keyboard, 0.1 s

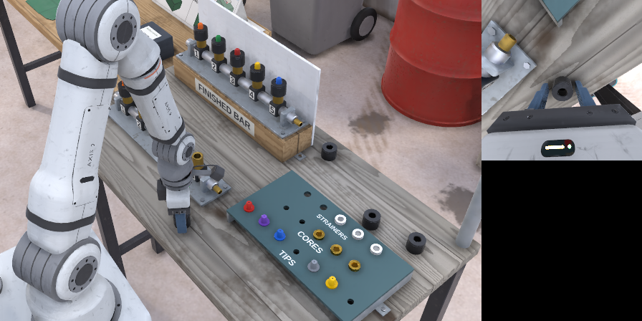R -140 1029 872, 0 100 0, 8 0 -100, 52. Base. Camera 1048, 0 70 72, 100 1 0

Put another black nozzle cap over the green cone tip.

> x40
